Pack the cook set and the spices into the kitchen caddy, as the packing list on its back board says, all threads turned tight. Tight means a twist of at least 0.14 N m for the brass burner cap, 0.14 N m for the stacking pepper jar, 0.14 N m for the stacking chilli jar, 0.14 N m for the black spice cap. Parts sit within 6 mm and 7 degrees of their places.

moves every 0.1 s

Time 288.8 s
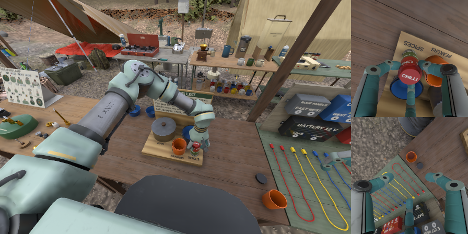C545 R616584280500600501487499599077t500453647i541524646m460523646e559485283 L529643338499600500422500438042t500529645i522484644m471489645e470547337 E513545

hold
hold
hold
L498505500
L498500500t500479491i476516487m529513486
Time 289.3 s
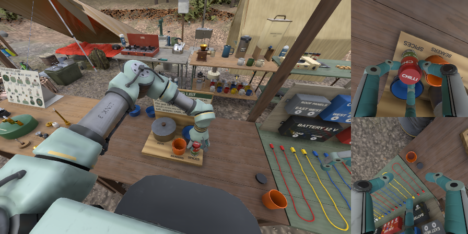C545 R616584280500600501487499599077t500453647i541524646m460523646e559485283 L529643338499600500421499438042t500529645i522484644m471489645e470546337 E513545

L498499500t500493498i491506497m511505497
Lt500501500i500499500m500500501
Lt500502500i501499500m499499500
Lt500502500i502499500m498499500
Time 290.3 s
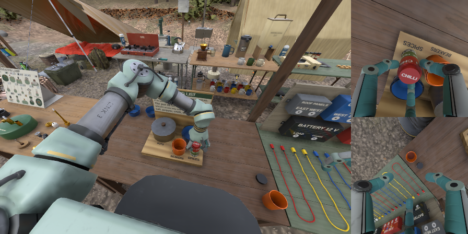C545 R616584280500600500487500599077t500453647i541524646m460523646e558484281 L528643337499600499421499439051t500533645i527482645m468487646e469546336 E513545

L499495499500494500500
L499491499501488500500
L499485499501483500500
L499479499501481500500
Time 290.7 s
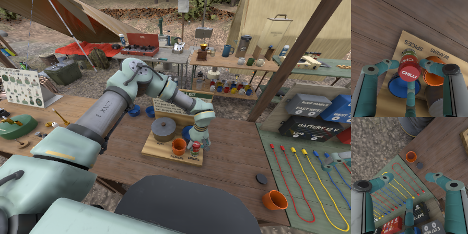C545 R616584280500600500487500599077t500453647i541524646m460523646e558484281 L528641337499600500426499433051t500533645i527482645m468487646e468544336 E513545

L499475499500485500500
L499474499t500501500i502500500m500498500
L499477499500499500500t500502501i504500501m500497500
L499482499500504500500t500503501m500496500
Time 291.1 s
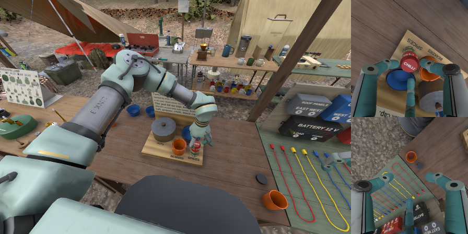C545 R616584280500600500487500599077t500453647i541524646m460523646e558484281 L528633337499600500437499422052t500534645i527482645m468486646e467539336 E513545

L499486499500508500500i503500501
L499488499500511500500i502500501
L500488499500513500500
L500489499500513500500
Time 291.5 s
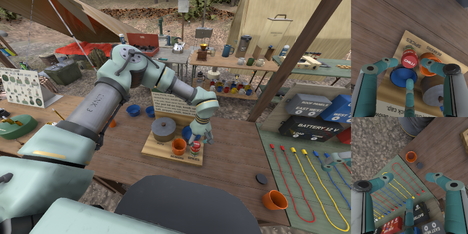C545 R616584280500600500487500599077t500453647i541524646m460523646e558484281 L528628337499600500429499430057t500536646i531482647m468482646e467536335 E513545

L500490499500511500500
L499491499500508500500
hold
hold
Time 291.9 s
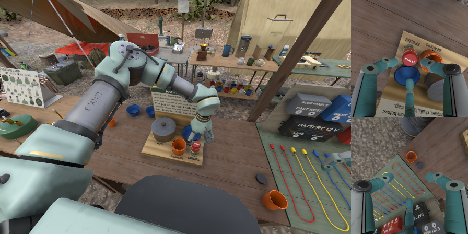C545 R616584280500600500487500599077t500453647i541524646m460523646e558484281 L529626337499600500422499438057t500536646i532482647m468482646e466534335 E513545

hold
hold
B500497500
B499489500
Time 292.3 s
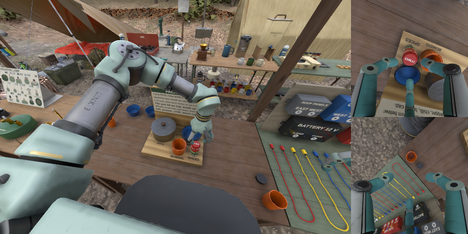C545 R616584279500600500487500599077t500453647i541524646m460523646e559484281 L529625337499600500422499438057t500536646i532482647m468482646e467534335 E513545

B498478500
L503499497500501500500 B497467500
B496457500
B495450500
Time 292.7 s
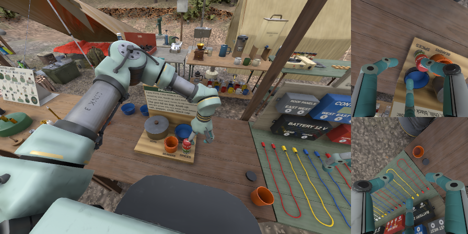C545 R617584279500600500487500599077t500453647i541524646m460523646e558484282 L530625336500600500421500439057t500536646i532482647m468482646e466534335 E513545

B494444501
B494442501
B495442501
B495444500
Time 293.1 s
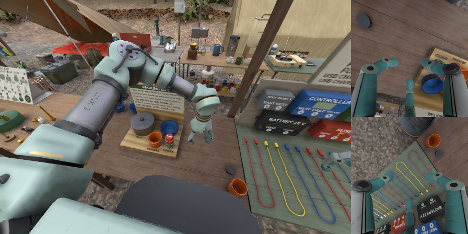C545 R616584280500600501487499599077t500453647i541524646m460523646e558484282 L528625337499600500421499439057t500536646i532482647m468482646e466534335 E513545

B495448500
B495455500
B497464500
B498474500
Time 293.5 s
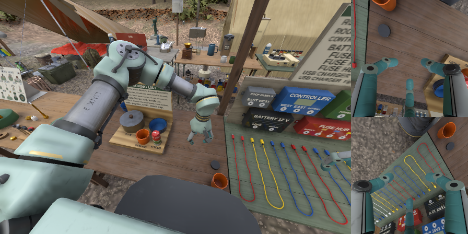C545 R615584280499600501487499599077t500453647i541524646m460523646e556484282 L527626337499600500421499439057t500536646i532482647m468482646e464534335 E513545

B499486500
hold
hold
hold
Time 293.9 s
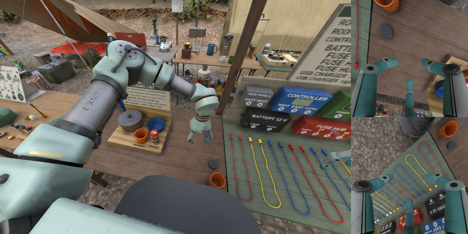C545 R615584280500600500487500599077t500453647i541524646m460523646e557484281 L528626337500600500421499439057t500536646i532482647m468482646e465534335 E513545

hold
hold
hold
hold
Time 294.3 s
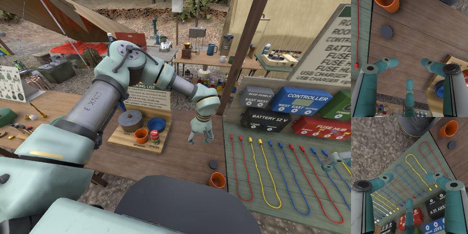C545 R616584280500600500487500599077t500453647i541524646m460523646e558484281 L528626337499600500421499439057t500536646i532482647m468482646e466534335 E513545

hold
hold
L501499492
L507499484t500502500i501499500m499499500
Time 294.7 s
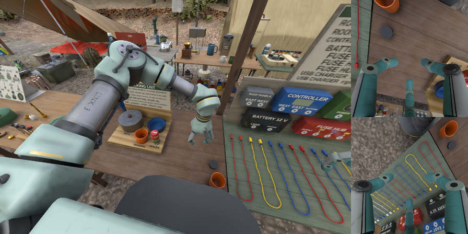C545 R616584280500600500487500599077t500453647i541524646m460523646e559484281 L529626335500600500421499439057t500536646i532482647m468482646e467534335 E513545

L515499472
L520499463t500505500i504498500m497497500
L524499454i505498500m496497500
L526500448t500504500i504498500
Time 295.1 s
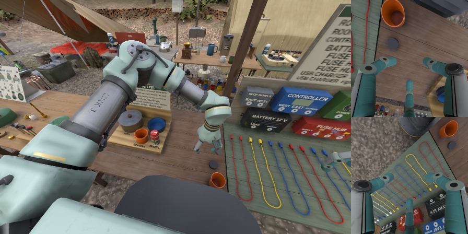C545 R616584280500600500487500599077t500453647i541524646m460523646e558484281 L536626323499600500421499439066t500541646i535480647m465480646e473534333 E513545

L528501444500500499500t500506500i506497500m495497500
L528503444t500504500i504498500
L526505448t500504500i504498500m496498500
L523507455
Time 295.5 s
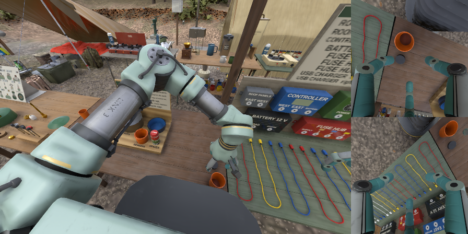C545 R616584280500600500487500599077t500453647i541524646m460523646e558484281 L546627305500600500421500439076t500546646i540477647m460477646e487534328 E513545

L517508465
L511508475
L505505486
hold
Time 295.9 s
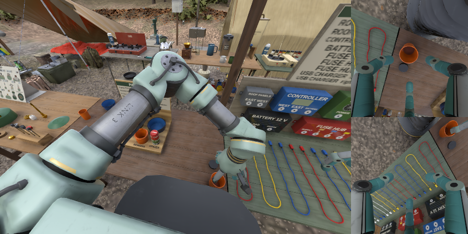C545 R616584280500600500487500599077t500453647i541524646m460523646e558484282 L550630297500600500421500439078t500547646i541477647m459477646e494537325 E513545

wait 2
L499499499
hold
L500505499
L501514498
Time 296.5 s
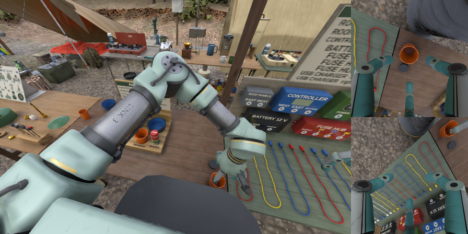C545 R616584280500600500487500599077t500453647i541524646m460523646e558484282 L550630297500600500421500439078t500547646i541477647m459477646e495538324 E513545

L501527498
L500539498
L499543499e506536501
L498540499e503541502
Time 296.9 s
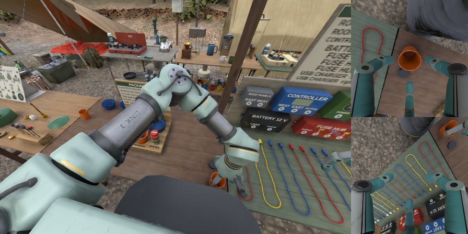C545 R616584280500600500487500599077t500453647i541524646m460523646e558484282 L551642297500600500421500439078t500547646i541477647m459477646e497546324 E513545

L499530499e499535503
L498521499
L499511500
hold
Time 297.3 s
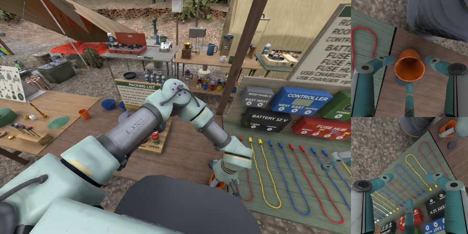C545 R616584280500600500487500599077t500453647i541524646m460523646e558484281 L550651297500600500421500439078t500547646i541477647m459477646e497556325 E513545

L499501499
hold
R499499499 Lt500492500i493504500m507504500
Lt500488500i489506500m510506500
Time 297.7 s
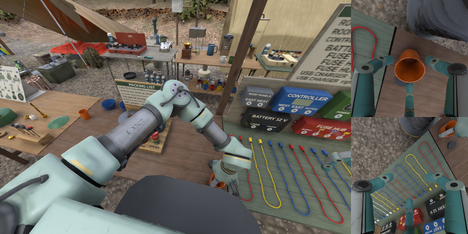C545 R616584280500600500487500599077t500453647i541524646m460523646e558484282 L551652297500600500421500439075t500545646i540478647m461477646e497556325 E513545

Lt500488500i489506500m510506500
Lt500499500i497501499m502501500
Lt500497499i495503498m505503499
Lt500493498i490506497m510506497
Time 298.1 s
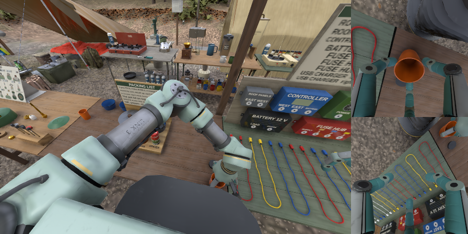C545 R616584280500600500487500599077t500453647i541524646m460523646e558484282 L551652297500600500421500439062t500539647i534481646m466480647e497556325 E513545

Lt500492498m511506497
hold
hold
L499492499
L499484499
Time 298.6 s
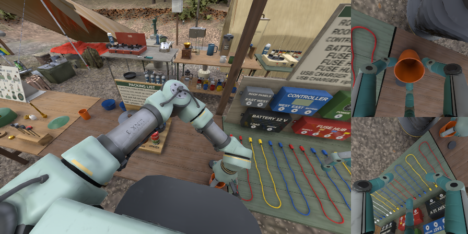C545 R616584280500600500487500599077t500453647i541524646m460523646e558484281 L551652297500600500421500439060t500538646i533481646m466481646e497556325 E513545

L498472500500498500500
L497461500500495500500
L494448503500491500500
L489439505500487500500
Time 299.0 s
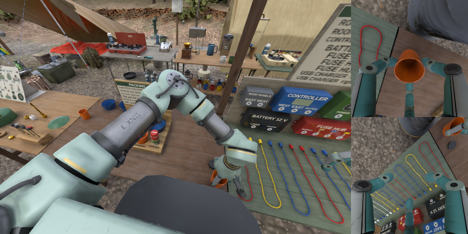C545 R616584280500600500487500599077t500453647i541524646m460523646e558484281 L550642297500600500423500436060t500538646i533481646m466481646e495547326 E513545

L481434510500484500500
L473434515500482500500
L463440522500480500500
L455448527500479500500
